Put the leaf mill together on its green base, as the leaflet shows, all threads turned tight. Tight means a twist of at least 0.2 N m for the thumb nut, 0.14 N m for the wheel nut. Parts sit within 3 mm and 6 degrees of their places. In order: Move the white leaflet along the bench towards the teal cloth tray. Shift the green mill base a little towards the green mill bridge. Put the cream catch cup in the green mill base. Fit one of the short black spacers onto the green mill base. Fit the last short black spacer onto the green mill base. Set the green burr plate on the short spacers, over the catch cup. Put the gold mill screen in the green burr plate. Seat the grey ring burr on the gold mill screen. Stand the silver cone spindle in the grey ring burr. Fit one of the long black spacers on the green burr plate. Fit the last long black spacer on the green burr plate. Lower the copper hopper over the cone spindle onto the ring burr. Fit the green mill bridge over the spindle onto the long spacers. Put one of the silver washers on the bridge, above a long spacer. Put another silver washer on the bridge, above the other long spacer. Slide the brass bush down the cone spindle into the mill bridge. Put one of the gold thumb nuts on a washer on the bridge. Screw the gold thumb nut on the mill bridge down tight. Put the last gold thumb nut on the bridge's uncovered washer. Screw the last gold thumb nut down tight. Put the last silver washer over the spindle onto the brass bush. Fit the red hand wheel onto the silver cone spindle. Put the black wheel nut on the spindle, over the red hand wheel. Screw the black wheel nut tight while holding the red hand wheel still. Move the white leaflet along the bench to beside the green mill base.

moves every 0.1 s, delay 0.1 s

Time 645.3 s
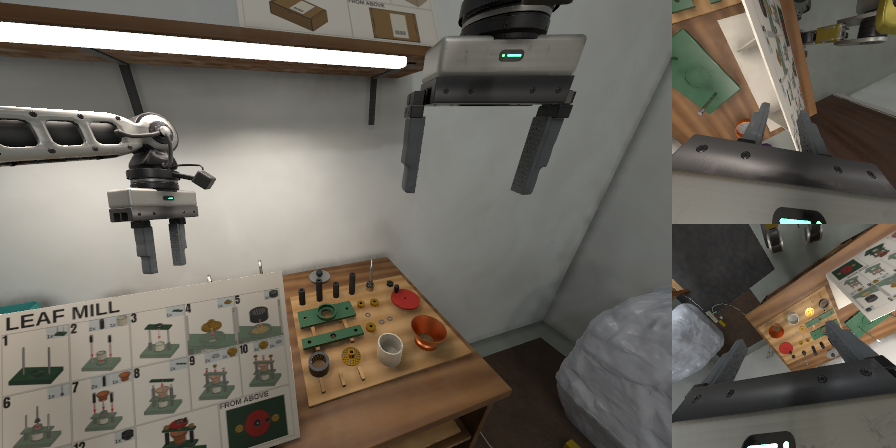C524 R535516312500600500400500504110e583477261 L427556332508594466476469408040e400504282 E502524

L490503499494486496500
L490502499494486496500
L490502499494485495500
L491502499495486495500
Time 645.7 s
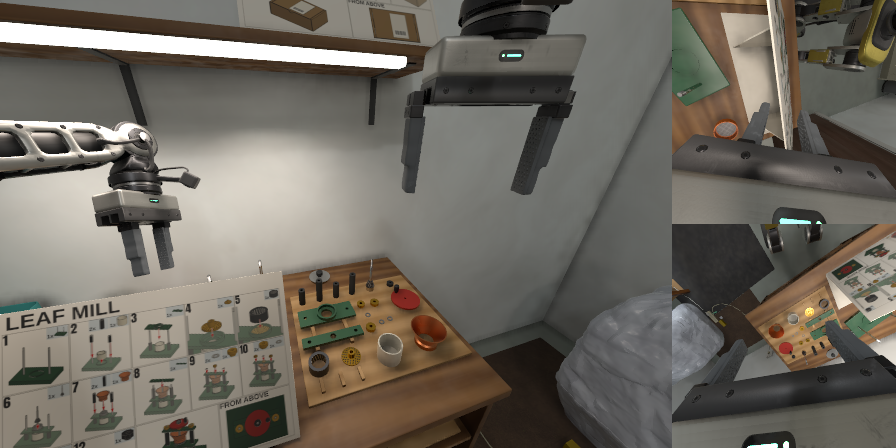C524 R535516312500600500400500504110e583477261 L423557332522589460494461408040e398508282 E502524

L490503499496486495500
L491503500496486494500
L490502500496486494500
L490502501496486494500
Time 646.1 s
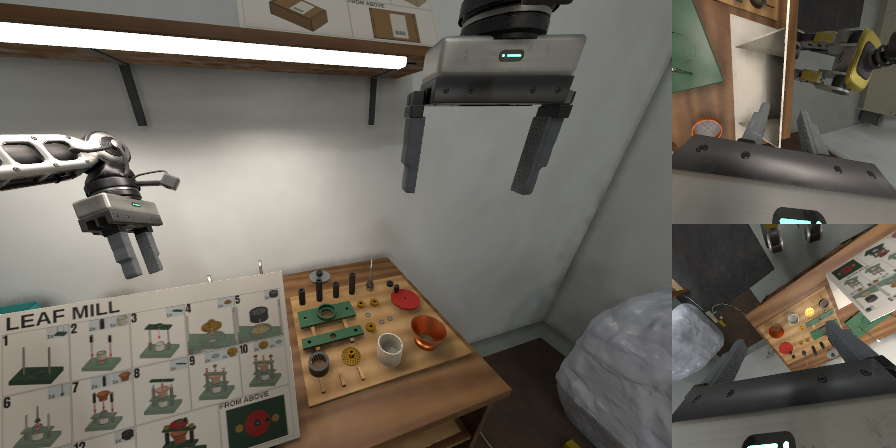C524 R535516312500600500400500504110e584477261 L418558331538584461510454412040e394511281 E502524

L491502501497487494500
L493501501498490495500
L495501500499493497500
L497501500499496498500
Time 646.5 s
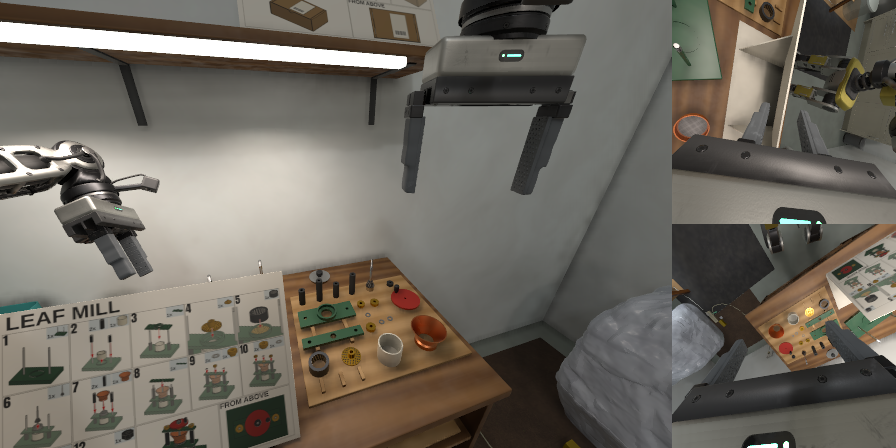C524 R535516312500600500400500504110e584477261 L415559332552579466522449416040e391515279 E502524

hold
hold
hold
hold
L503503498
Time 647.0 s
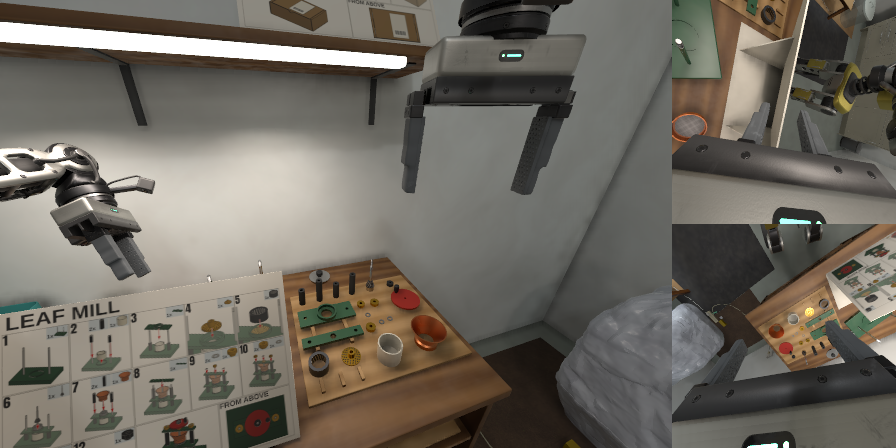C524 R535516312500600500400500505110e583477261 L414559332553578466523449417040e390516278 E502524

L507508496501500500500
L510514493e490508491
L512518491e489512491
L513519490e490511491
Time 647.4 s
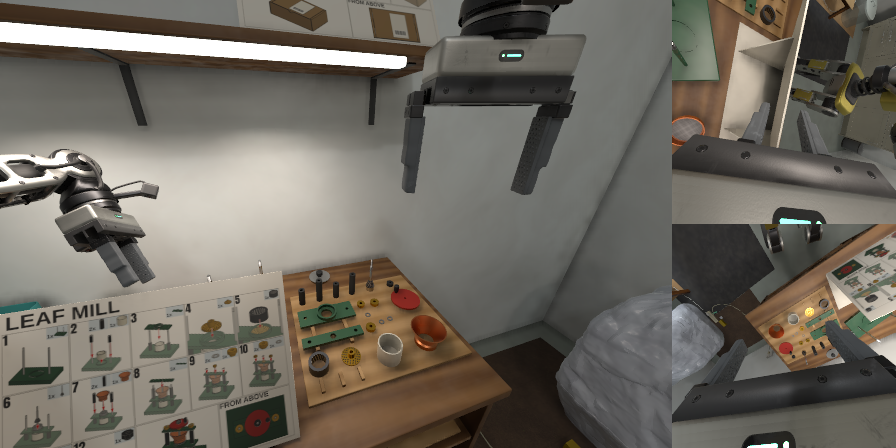C524 R535516312500600500400500505110e583477261 L418564329553578467523449417040e386519275 E502524

L513517491
L511515493
L509512495
L506508496
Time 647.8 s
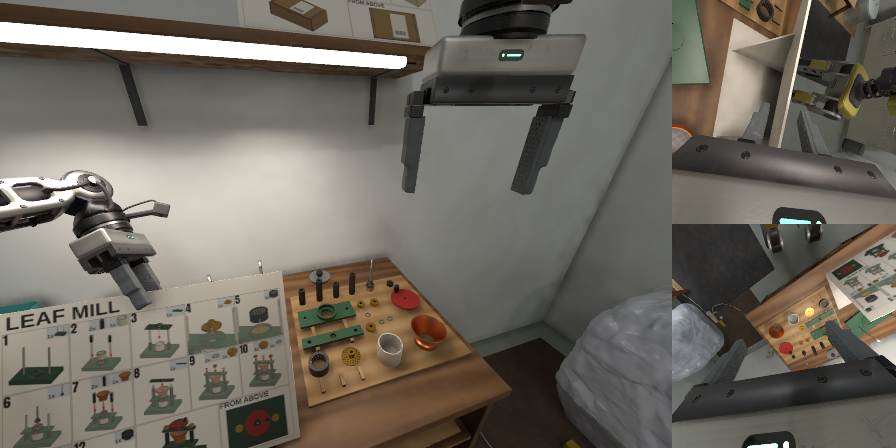C524 R535516312500600500400500504110e583477261 L422570326553578467523449417040e384521273 E502524

L503505498
L501502499
hold
hold
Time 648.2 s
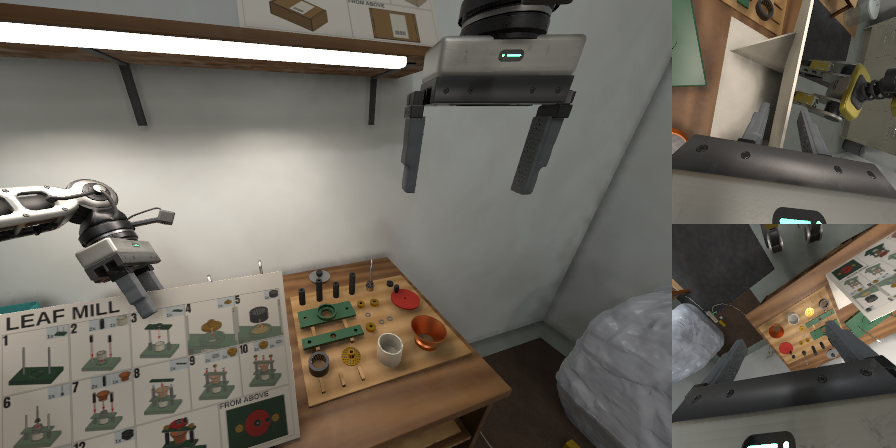C524 R535516312500600500400500504110e583477261 L424573325553578467523449417040e383522272 E502524

L500500500501500500460
hold
hold
hold
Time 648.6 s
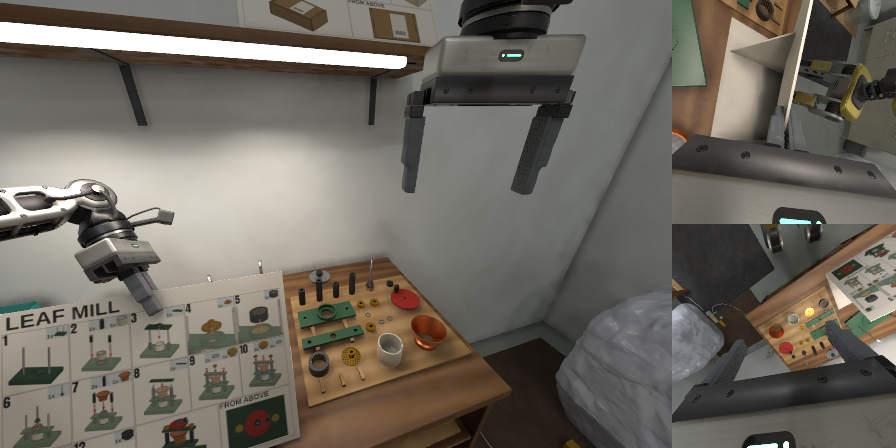C524 R535516312500600500400500504110e583477261 L424573325553578468523450416003e383522272 E502524

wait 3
L500497500
L500494500
L500488500
L500483500499500500500
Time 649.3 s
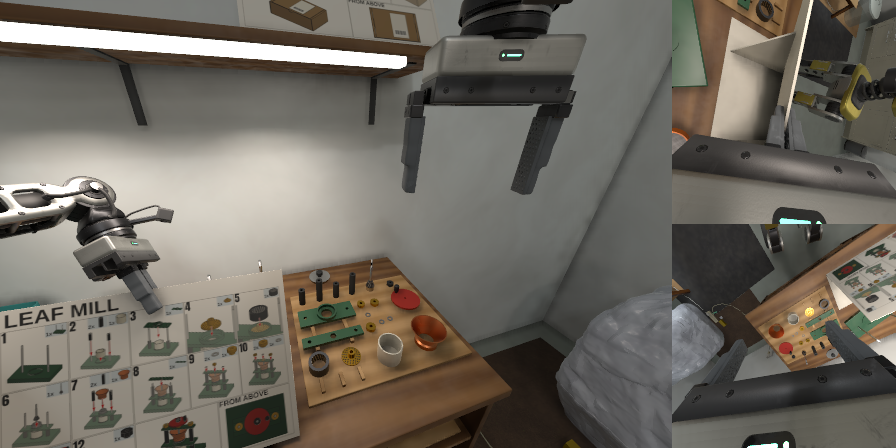C524 R535516312500600500400500505110e584477261 L424571325553579468523450416003e383521272 E502524

L500478500
L500476500
L500480500
L501486500
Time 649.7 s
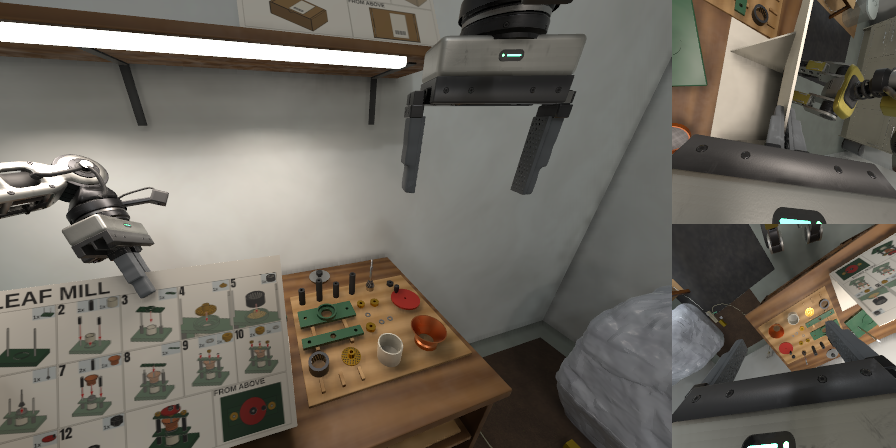C524 R535516312500600500400500504110e583477261 L424561325553579468523450417003e384518272 E502524

L501493500
hold
hold
L496499496499497500500
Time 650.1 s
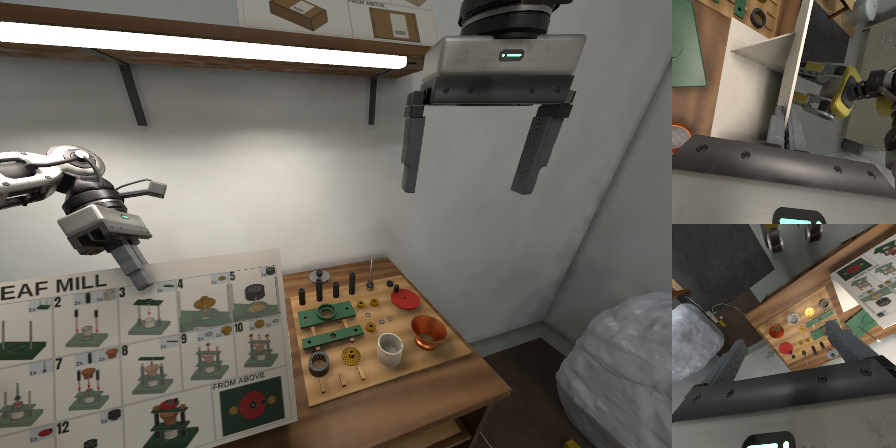C524 R535516312500600500400500504110e583477261 L424560325553578468523450417003e384518272 E502524

L492499491499493500500
L488498485500488499500e484503473
L486497481500485499500e481508466
L485496480499484499500e481519466
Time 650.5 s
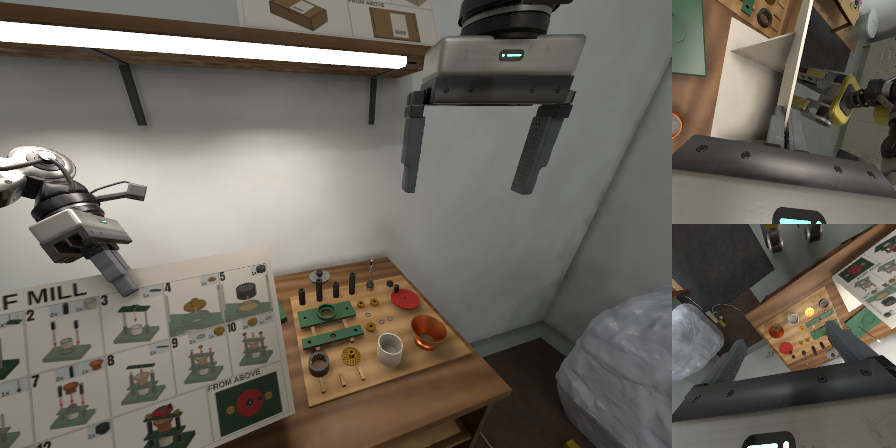C524 R535516312500600500400500504110e584477261 L420559320557578476534450420003e380519265 E502524

L484497481499484500500e483526465
L483498481499484500500e486526465
L484497481499484499500
L485497482499485499500
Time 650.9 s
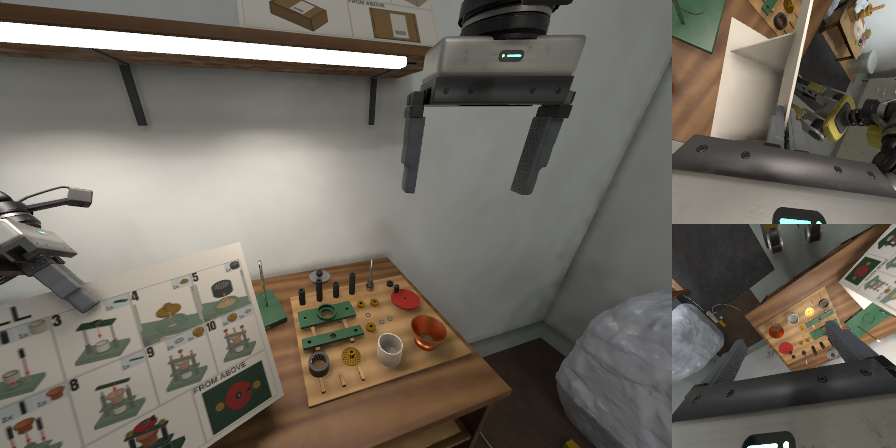C524 R535517312500600500400500504110e584477261 L413559312561579490554450432003e372529249 E502524

L485498482500485499500
L486498483500484499500
L487498483499484499500e500528474
L488498484499484499500e502528478
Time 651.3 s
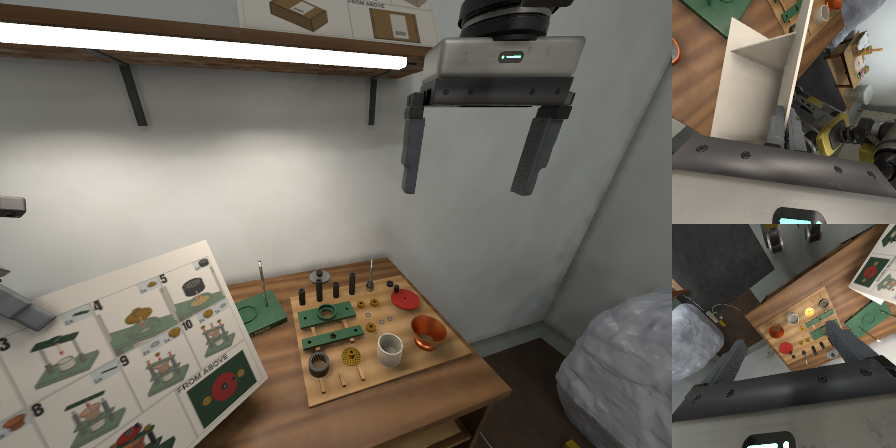C524 R535517312500600500400500505110e584477261 L407558304562579506569450447003e370540236 E502524

L488499486500484499500
L489499487500484499500
L490499487500484499500
L491500487500485500500
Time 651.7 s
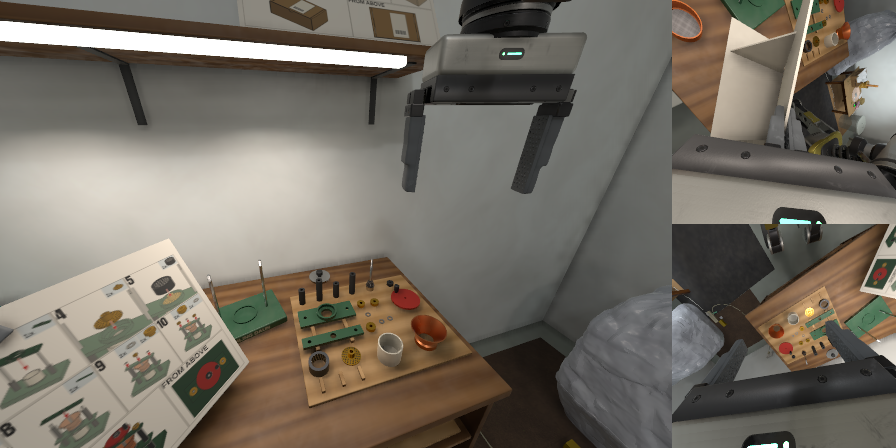C524 R535516312500600500400500504110e583477261 L401557297558578523581450469003e372554224 E502524

L492500488499485500500
L492500488499484499500e507511480
L491500488500484499500e507507477
L490500488500484499500e507504476
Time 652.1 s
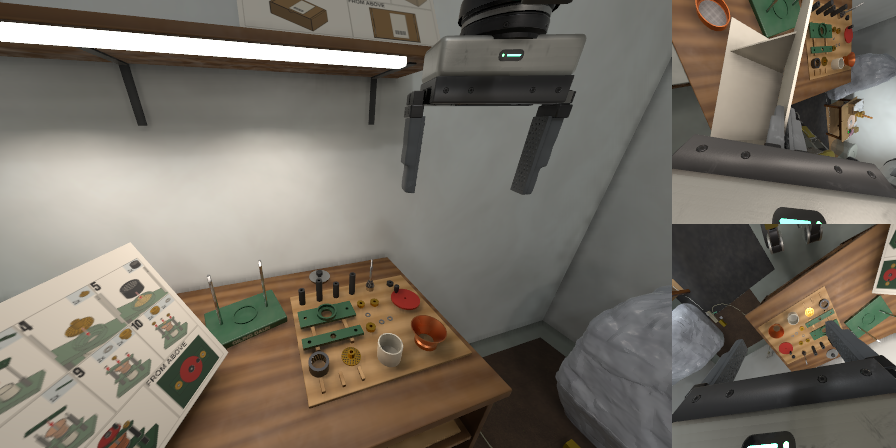C524 R535517312500600500400500504110e583477261 L398558293551579535586450488003e374558218 E502524

L490500488500485499500e508507480
L491499488500485499500
L491500489500484499500e509506482
L491503490500486499500e510503477
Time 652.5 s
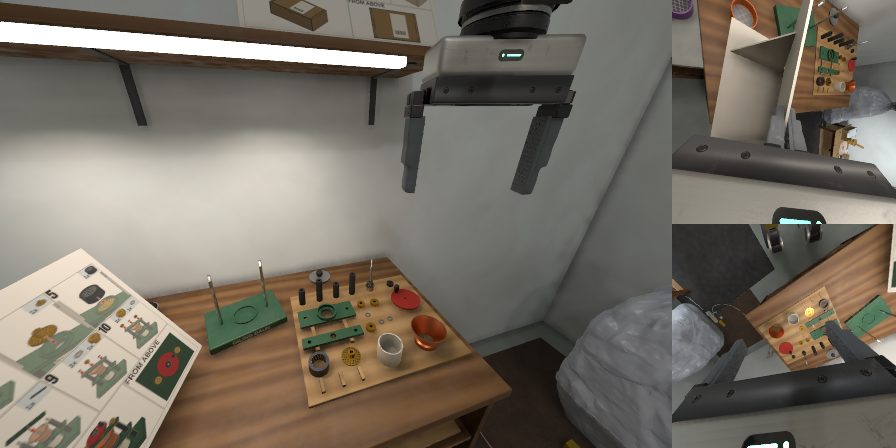C524 R535516312500600500400500504110e584477261 L393558287541578547586450509003e378561208 E502524

L492506491500488500500
L494511493500491500500
L496516495500494499500
L498521497500497499500
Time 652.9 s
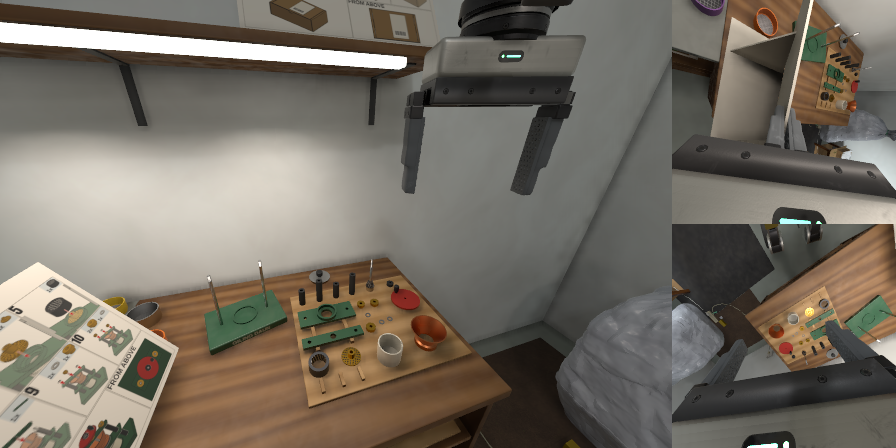C524 R535517312500600500400500505110e584477261 L390564284532578553583450524003e384565198 E502524

L500522499
L500519500e507508494
L500513500e505507497
L500508499
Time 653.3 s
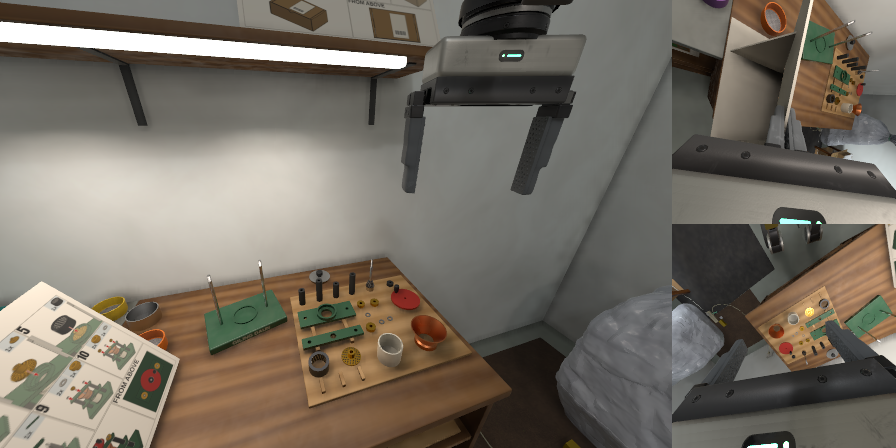C524 R535516312500600500400500505110e584477261 L390571284531578554583450525003e387567195 E502524

L500504499
hold
hold
hold
Le499490494
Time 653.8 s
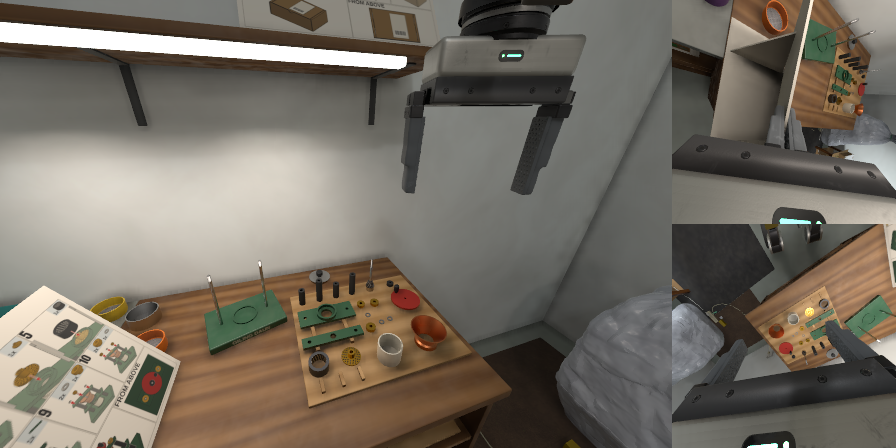C524 R535517312500600500400500504110e583477261 L390573283531578554583450524003e388568194 E502524

Le498479488
Le498475486
Le499475487
Le499474490
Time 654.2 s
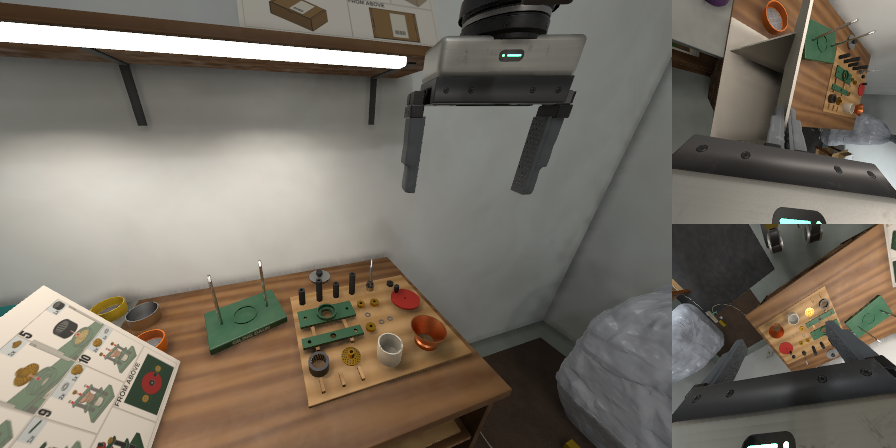C524 R535516312500600500400500505110e583477261 L390573283531578554583450525003e387561190 E502524

Le500473489
Le500473491
Le500474494
Le501476494
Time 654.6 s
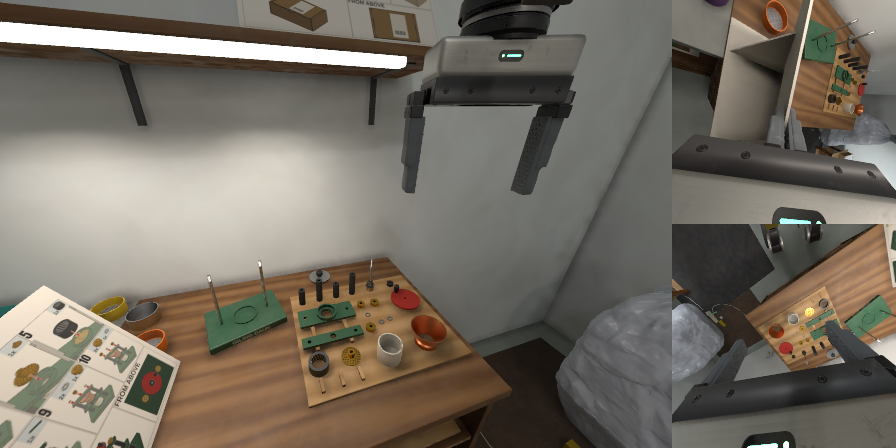C524 R535516312500600500400500505110e583477261 L390573283531578554583450524003e387549186 E502524

hold
hold
hold
L500496500
L500492500499501499500
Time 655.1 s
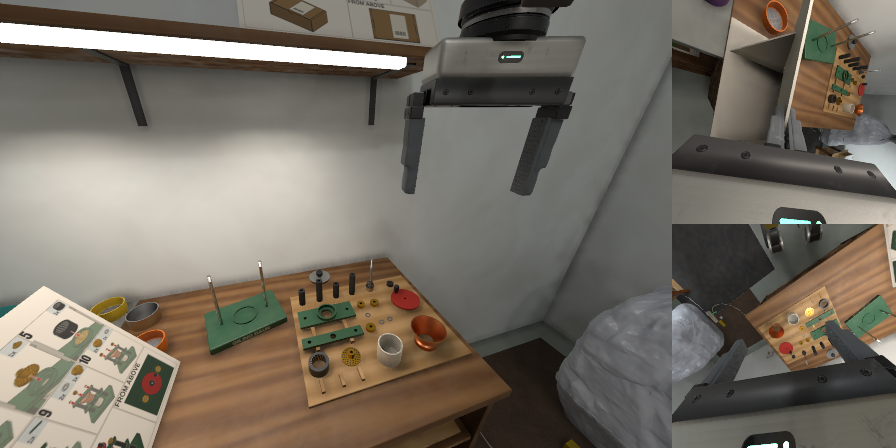C524 R535517312500600500400500505110e584477261 L390573283531578554583450525003e387543184 E502524

L497492501500505500500
L493495501501510500500
L491497501501513499500
L490498501501513499500
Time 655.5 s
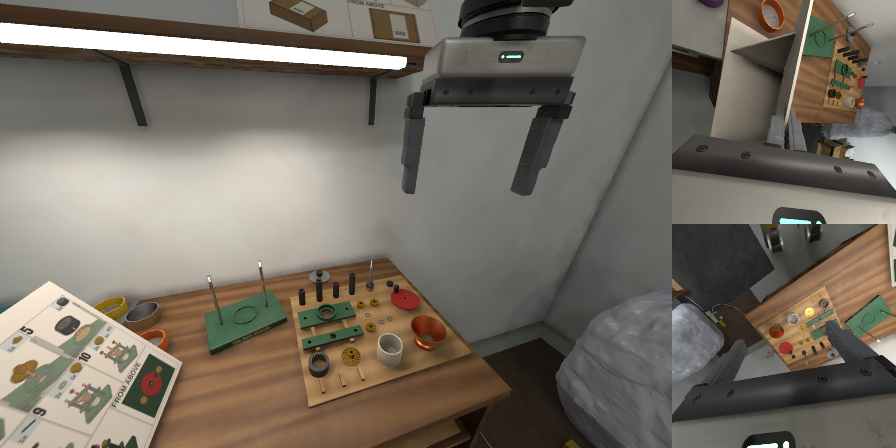C524 R535517312500600500400500504110e584477261 L388571284536579550585450518003e385543187 E502524

L489499501501514500500
L489500500501514500500
L489500500501514500500
L489499501500514500500
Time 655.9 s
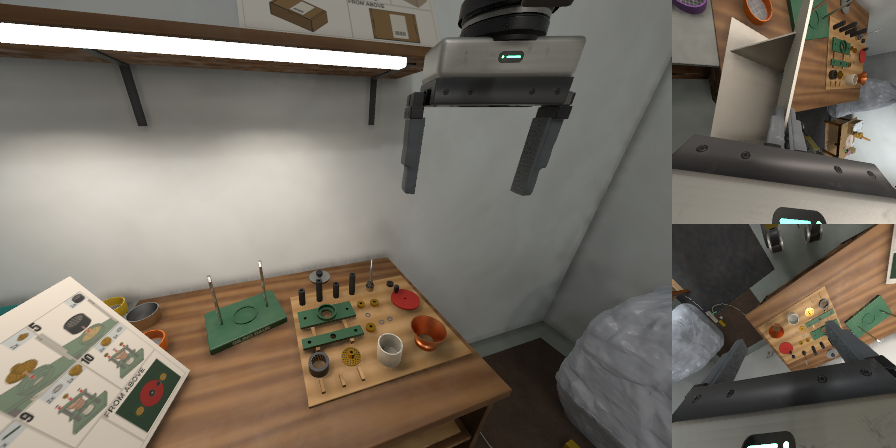C524 R535517312500600500400500504110e584477261 L383570284547578542586449499003e381542194 E502524

L491500501500512500500
L492502501500509500500
L495504500500506500500
L498506499
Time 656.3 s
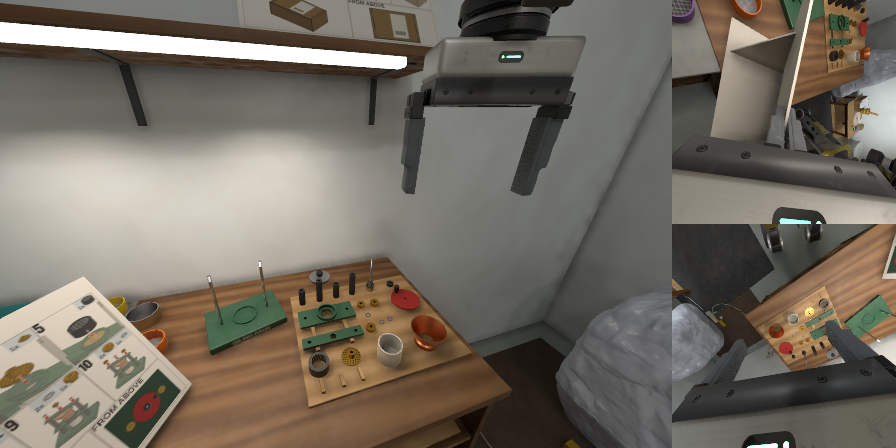C524 R535517312500600500400500504110e584477261 L379571284553578532585450482003e377541201 E502524

L499505500
L500503500500500499500e500504501
L500501500
hold
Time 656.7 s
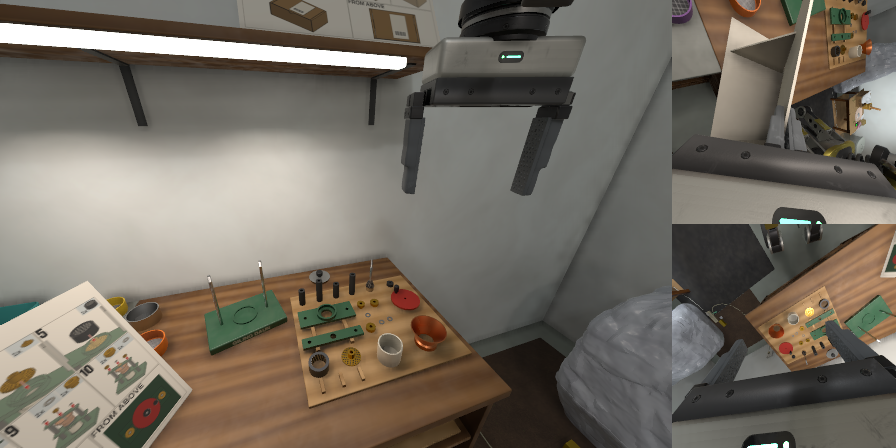C524 R535517312500600500400500504110e584477261 L378573284554578531584450480003e377542201 E502524

hold
L500501500499500500537
hold
hold
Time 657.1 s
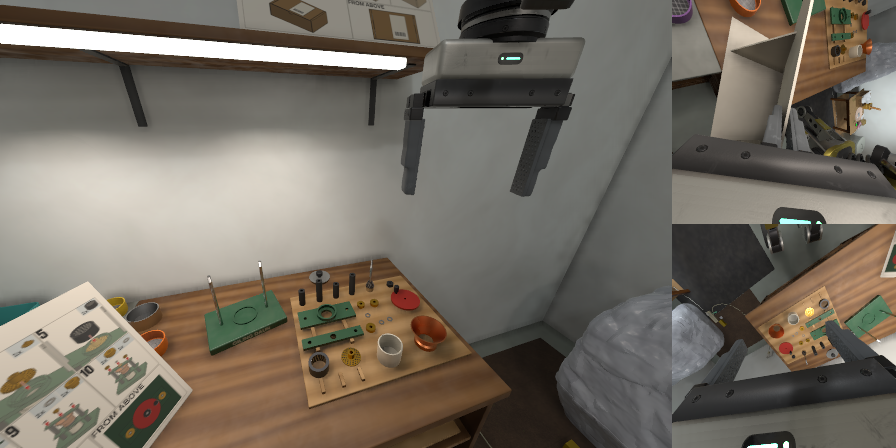C524 R535517312500600500400500505110e584477261 L378574284554578531584450480039e376543202 E502524

L500500500500500500500
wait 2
L497495498
L493490496
L489484493
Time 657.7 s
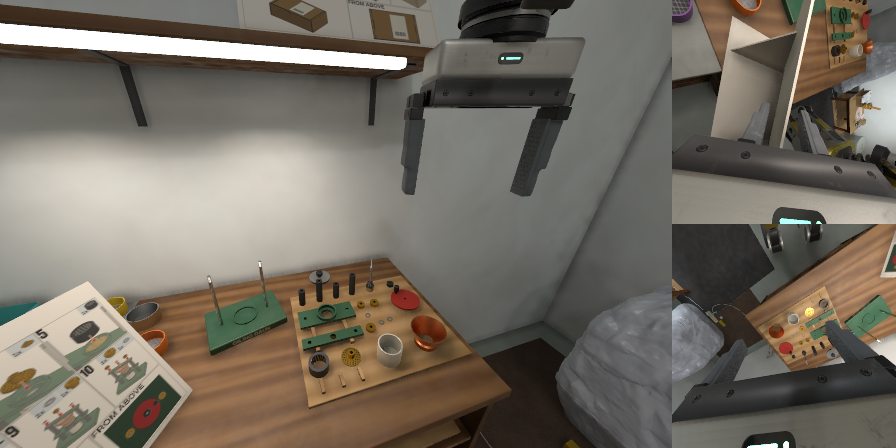C524 R535517312500600500400500505110e584477261 L378573284554578531584450480040e376542202 E502524

L486479492
L488478495
L493480500500500501500
L503484509501500503500
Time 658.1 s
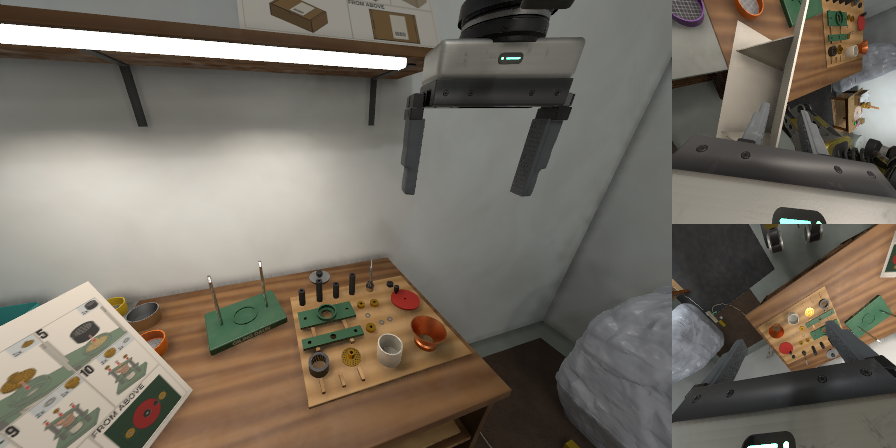C524 R535517312500600500400500505110e584477261 L373564281554578531584450480040e376541203 E502524

L513487519502500505500
L522490527503499506500e495500513
L527492533503499507500e494501517
L529492535503499507500
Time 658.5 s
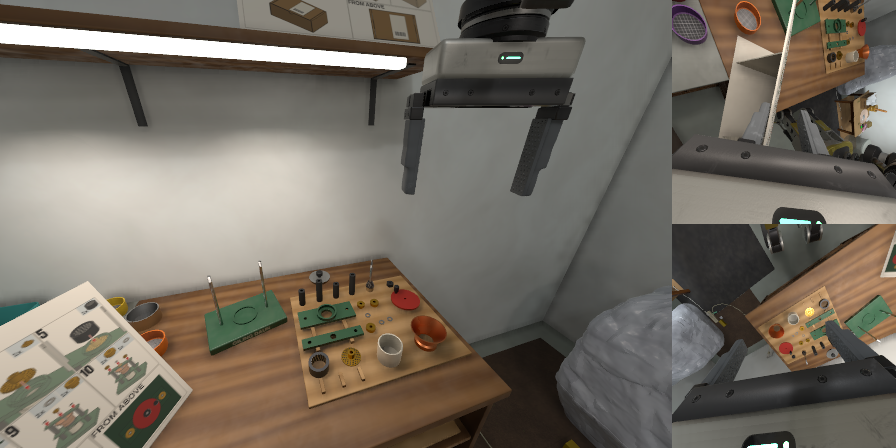C524 R535517312500600500400500505110e584477261 L377558288548581533588456480040e374540207 E502524

L529492535503499507500
L529492535503498507500
L529493535504498507500
L529493535504499507500
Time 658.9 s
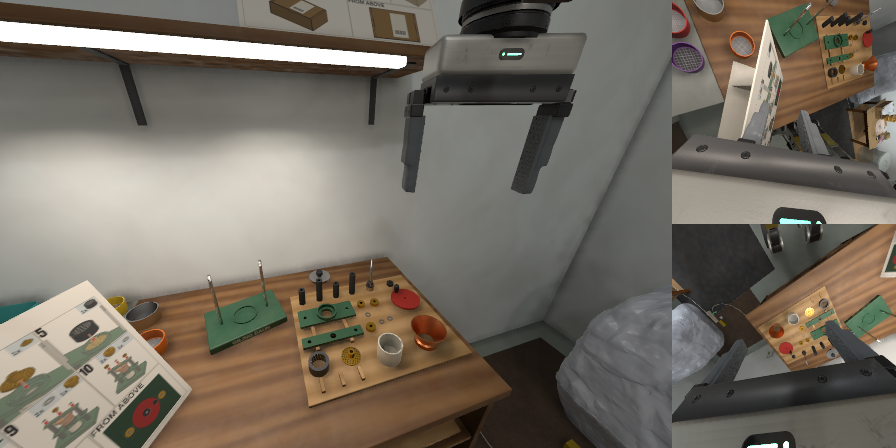C524 R535516312500600500400500504110e583477261 L390554304538584537592467480040e371538218 E502524

L528492533503499506500
L523494527503499505500
L516496519503499503500
L508497509
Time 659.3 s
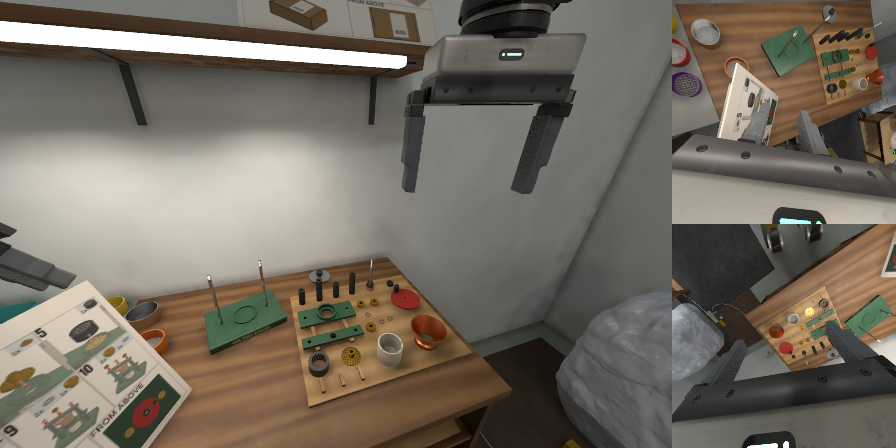C524 R535516312500600500400500504110e583477261 L402551318529586542595477480040e370536232 E502524

hold
L500500500500500500500
L500500500
hold
B500500506
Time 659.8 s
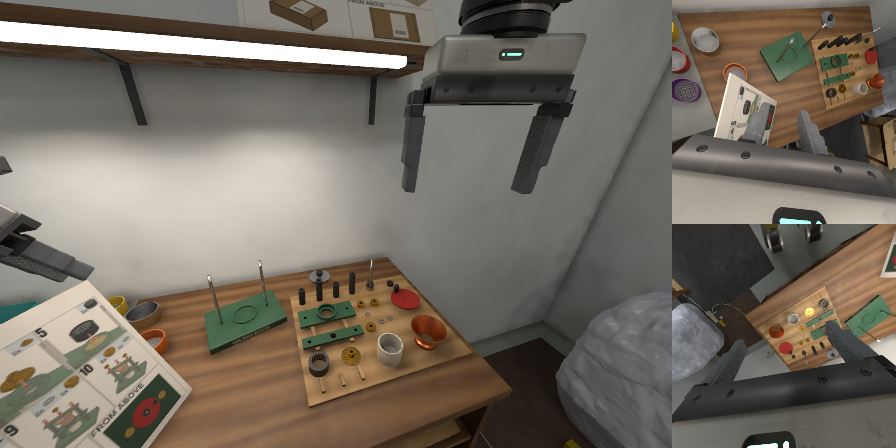C524 R535516312500600500400500504110e583477261 L404551321528586543596479480040e370536235 E502524

B500500515
B500500527
R499500500 L499500499 B500500537
B501500546
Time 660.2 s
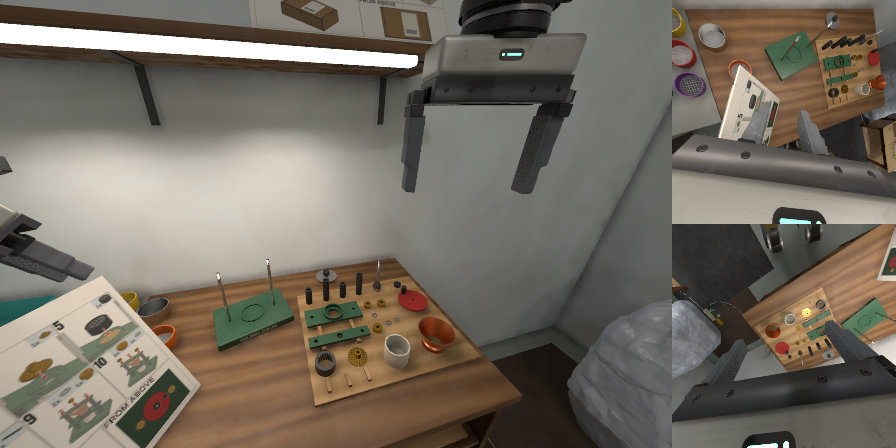C524 R535516312500600500400500504110e583477261 L404551320528586543596479480040e370536235 E502524

R499500500 B501500555
L499500500 B501500562
B501500568
B501500573
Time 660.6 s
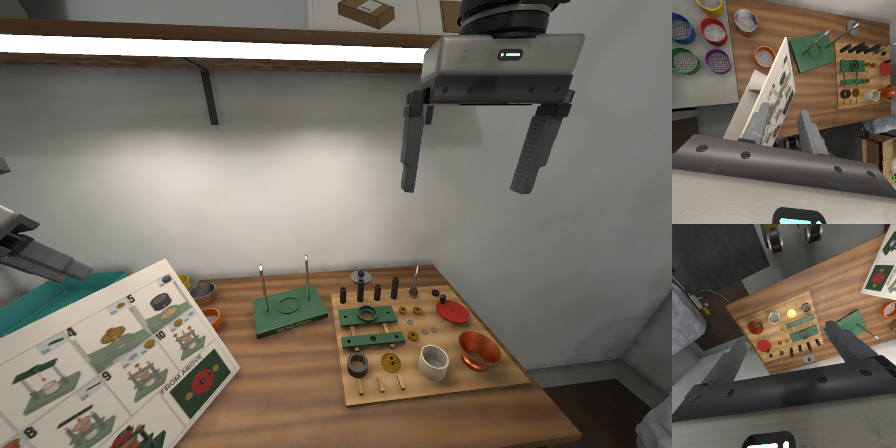C524 R535516312500600500400500504110e583477261 L404551320528586543596479480040e370536234 E502524

B501500576
R499500500 B502500577
B502500577
B501500575
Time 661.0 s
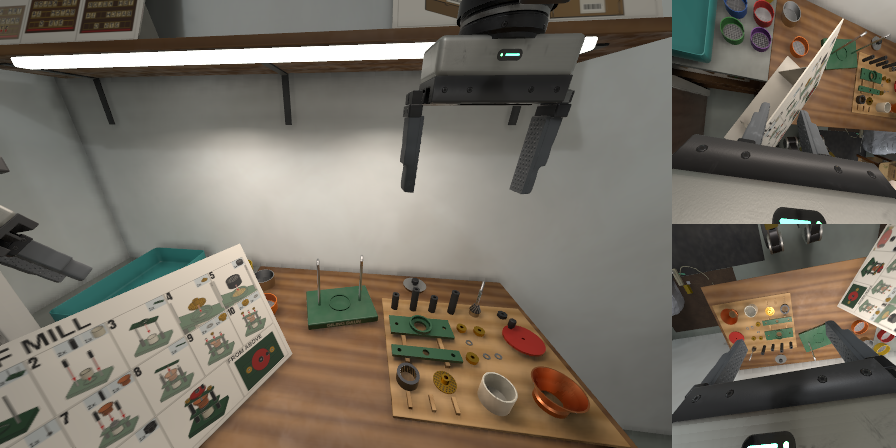C524 R534516312500600500400500504110e582477264 L404551320528585543596478480040e369536231 E502524

L500500499 B501500572
L500500499 B501500567
R501500500 B501500561
B501500554
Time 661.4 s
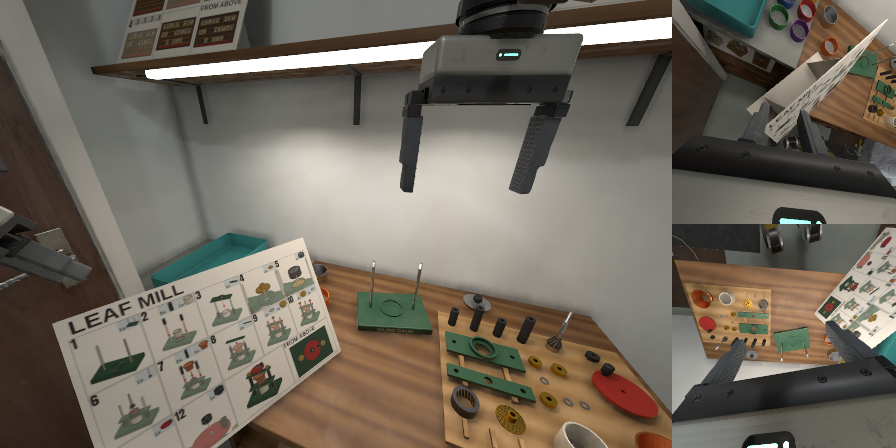C524 R534516312500600500400500505110e582477263 L404551320528585543596478480040e369536231 E502524

B501500545
L501500501 B501500535
R501500500 B500500525
B500500514
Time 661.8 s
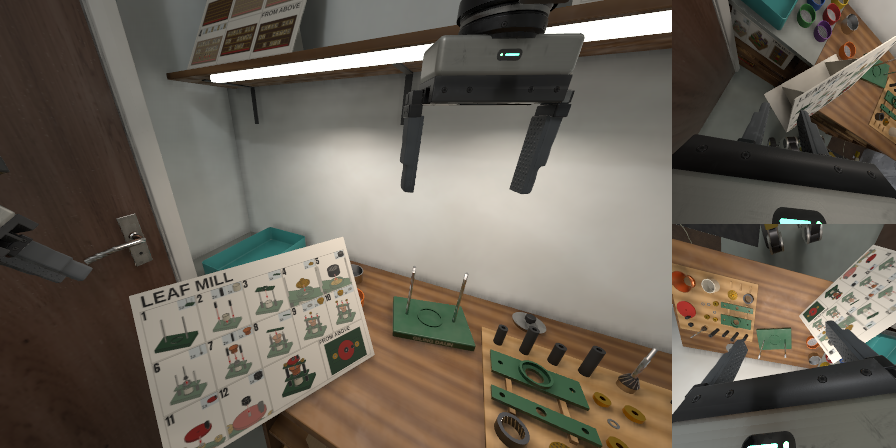C524 R534516312500600500400500504110e583477261 L404551320528585543596478480040e370536234 E502524

L501500500
R501500500
hold
hold
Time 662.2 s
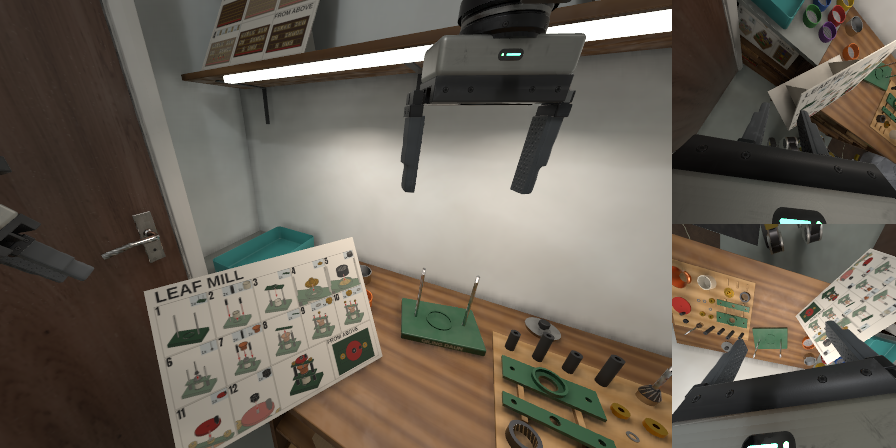C524 R535516312500600500400500504110e583477261 L404551320528586543596478480040e370536235 E502524

hold
E495502
E475511
E443525
E410539
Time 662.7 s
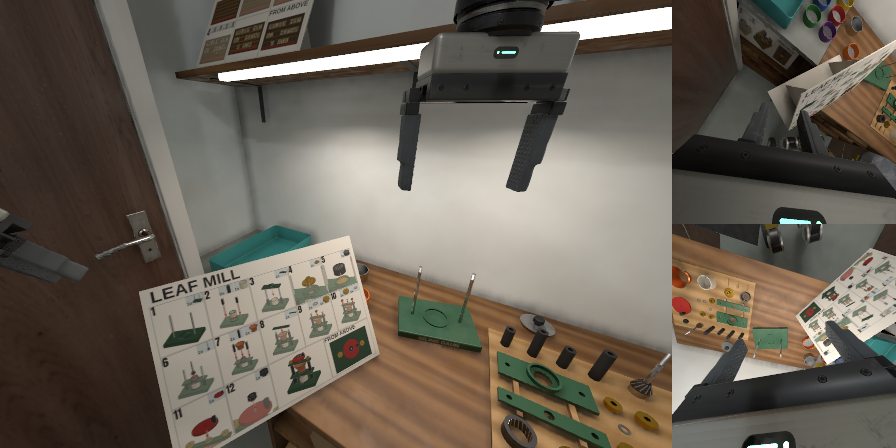C525 R532516313500600500400500502110e582477264 L402550318527586544596478483040e370535231 E501525

E385550
E375554
E382551
E406540
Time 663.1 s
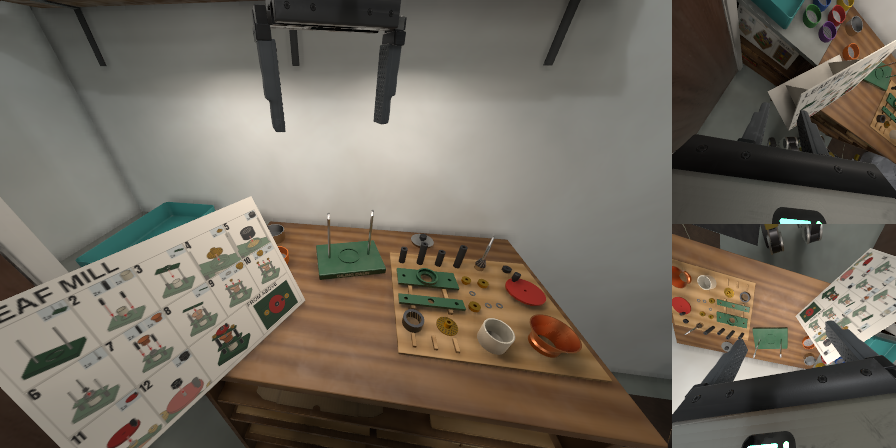C536 R492512320500600500409500459110e559473297 L372546268505586551594478526040e381531176 E475536

E441525
hold
hold
hold
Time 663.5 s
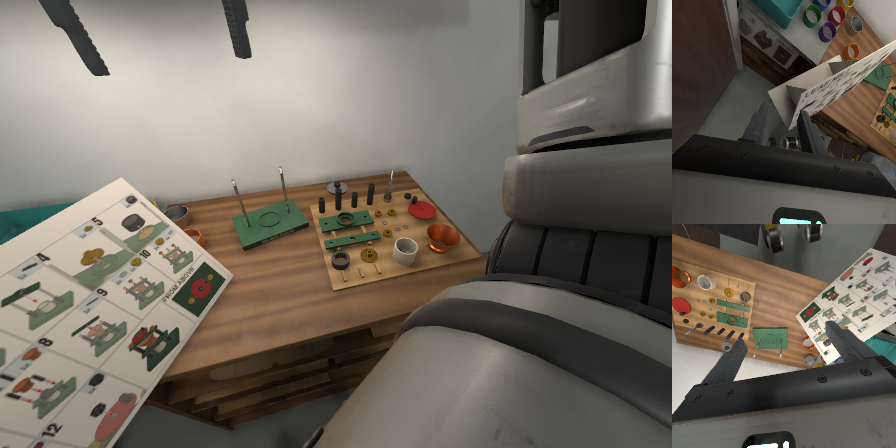C544 R463509314500600500428500431110e533470314 L367543226488586550581478555040e405528142 E456544

hold
hold
hold
R502504503500504500460 L504500506502503502504
R505509507499508499460 L508499513503506504500
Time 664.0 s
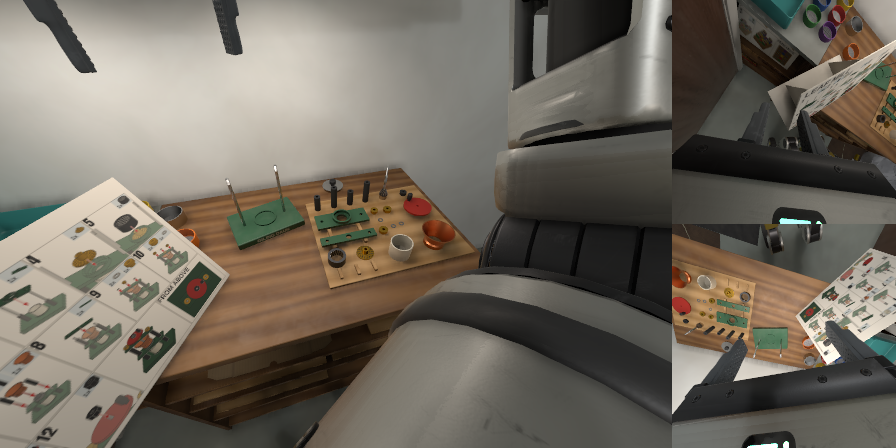C544 R463509314500600500428500431107e533470314 L367543225488585551581479555042e405528141 E456544

R509514511499513499460e508507510 L512499520505510506500
R510518514498516499474e510511514 L515498526507512507500
R510520516498517499500e510510513 L518498528508513508500
R510520516498518499500 L518498529509514507500
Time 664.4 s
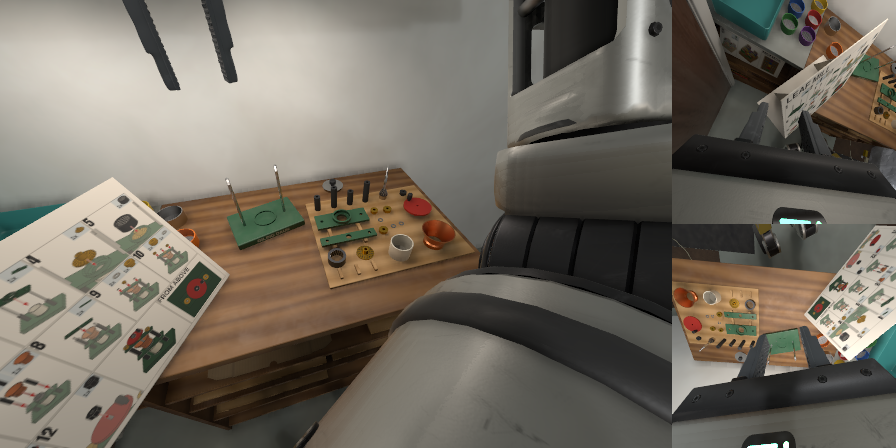C544 R466516319501600497415500448044e536473318 L372542235489579560590483540044e405528141 E456544

R511519515498518499500e511510511 L518498529510513506500
R511519515498518499500e511514513 L518498528510513506500
R511520515498518499500e511513512 L519498528510513506500
R510519515498518499500e511514512 L519498528510513505500
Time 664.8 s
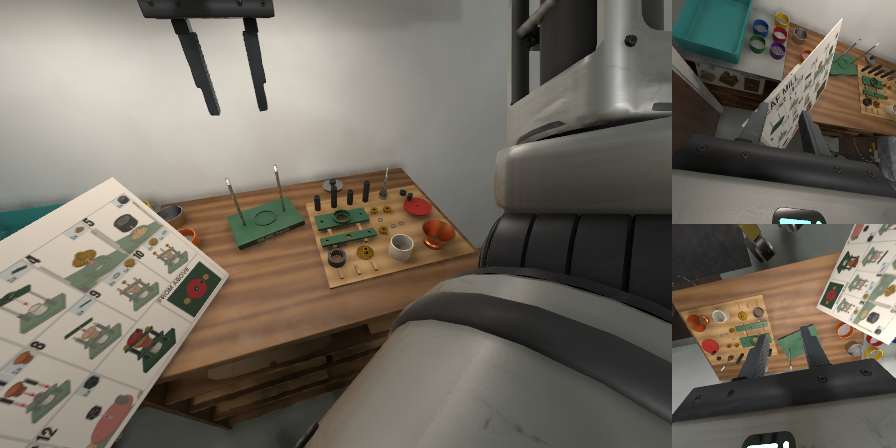C544 R471524326501600494404500473044e541477323 L381542248495569572597488519044e403528143 E456544

R510519515498518500500e511516513 L519497528511513504500
R510520515498517500500e512515511 L520497527511513503500
R510519515498517500500e512515510 L522497526511513502500
R510519515498518500500e512517511 L524497524511513502500
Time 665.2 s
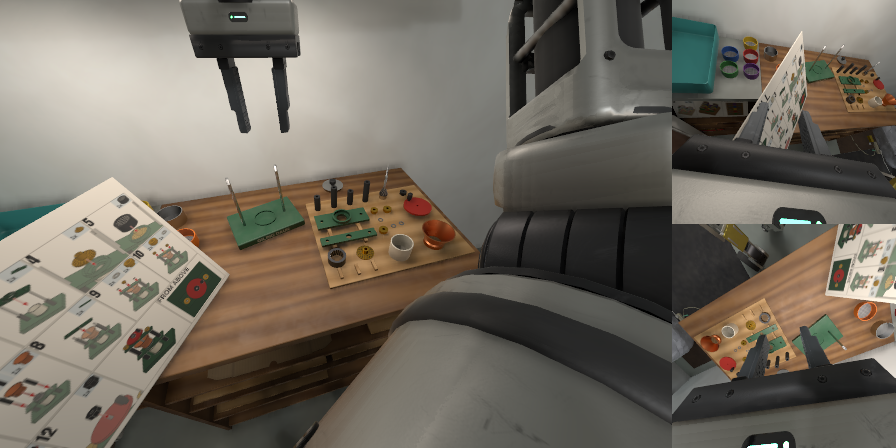C544 R475533333500600491400500500044e546484329 L389540260507556582600492497044e400529146 E456544

R509519515498518500500e512516509 L527496523511513501500
R508518515498518500500e511516509 L529496521511513500500
R506517515498518501500e510517509 L532496519512513499500
R504517515497517501500e509516507 L535495518512513498500
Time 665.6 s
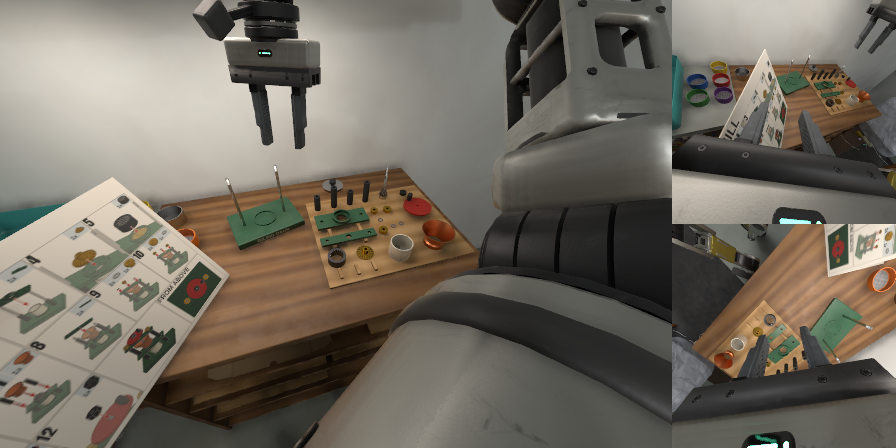C544 R479541339497599488404500528044e551491333 L402539270523542588597496477044e397530151 E456544

R503516514497517501500e507517507 L537494517511513498500
R501515514497518502500e507517507 L538494515511513498500
R499514514496518502500e506512505 L539494514511513497500
R497513514496518503500e504508503 L540494514510513495500
